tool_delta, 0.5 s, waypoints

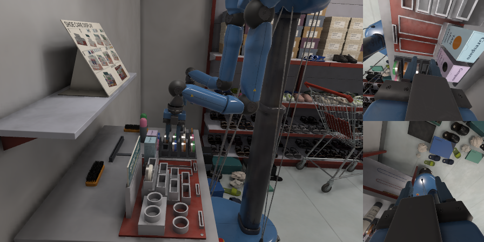R 78 495 1723, -1 100 0, 78 1 62, 59. L -17 446 995, -5 100 5, -100 -5 0, 34. Base. Camera 1421, 2 35 94, 100 -5 0

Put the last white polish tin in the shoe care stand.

R500500500 L322446547505495499500 B500500500
